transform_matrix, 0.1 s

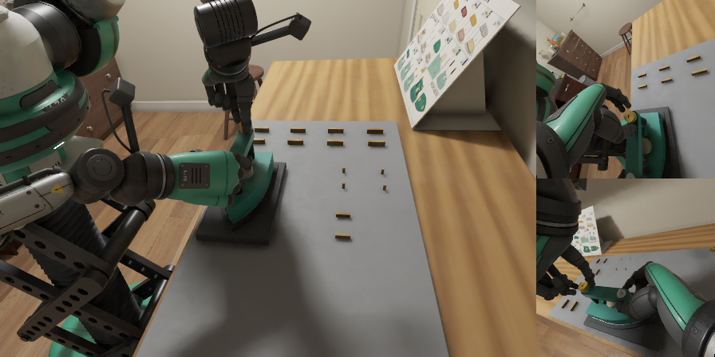R 447 -46 121, 0 82 -58, 100 0 1, 13, tips 15 27 124, 15 64 125, 7 45 63, -10 43 56, -22 42 51. L 444 59 145, 1 0 -100, 41 -91 0, 33, tips 15 -23 124, 24 -71 125, 6 -70 125, -10 -40 66, -22 -39 59. Base. Camera 615 -492 442, -19 78 -60, 98 18 -9
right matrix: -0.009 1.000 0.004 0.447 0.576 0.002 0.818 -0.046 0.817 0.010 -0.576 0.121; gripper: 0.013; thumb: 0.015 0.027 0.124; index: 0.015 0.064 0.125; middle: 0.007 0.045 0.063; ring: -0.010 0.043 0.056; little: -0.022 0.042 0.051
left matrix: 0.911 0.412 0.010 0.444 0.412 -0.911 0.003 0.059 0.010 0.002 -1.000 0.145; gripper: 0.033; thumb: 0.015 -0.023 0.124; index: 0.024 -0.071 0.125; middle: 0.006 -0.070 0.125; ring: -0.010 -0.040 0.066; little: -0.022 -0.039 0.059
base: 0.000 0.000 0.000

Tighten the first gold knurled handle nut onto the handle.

right matrix: -0.009 1.000 0.004 0.447 0.576 0.002 0.818 -0.046 0.817 0.010 -0.576 0.120; gripper: 0.000; thumb: 0.016 0.047 0.118; index: 0.018 0.047 0.119; ring: -0.011 0.042 0.056; little: -0.021 0.042 0.051
left matrix: 0.911 0.412 0.009 0.444 0.412 -0.911 0.003 0.060 0.009 0.001 -1.000 0.145; middle: 0.006 -0.071 0.125; little: -0.022 -0.040 0.059
